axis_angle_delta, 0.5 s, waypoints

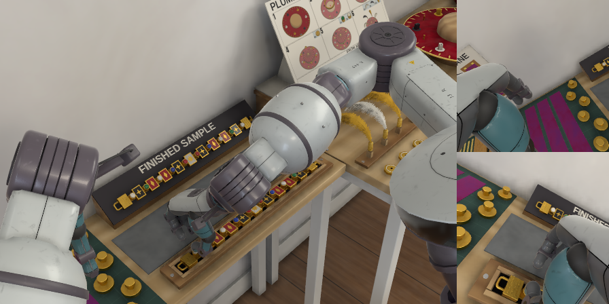R 672 60 814, 0 11 -99, 100 -5 0, 12, tips 24 35 134, 26 81 135, 9 54 93. L 641 321 1079, 0 0 -100, -100 0 0, 119, tips 22 14 152, 30 -130 154, 6 -130 154. Base. Camera 72 514 1689, 55 -53 -64, -73 -69 -5

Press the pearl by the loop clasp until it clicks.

right position: -2.9 -2.8 9.0; rotation: 0.30 -0.79 0.54 0.6; gripper: 3.9; thumb: -0.4 -2.0 1.2; index: -0.4 1.8 1.2; middle: -0.1 0.0 0.0
left position: 0.1 0.0 -0.1
base: 0.0 0.0 0.0
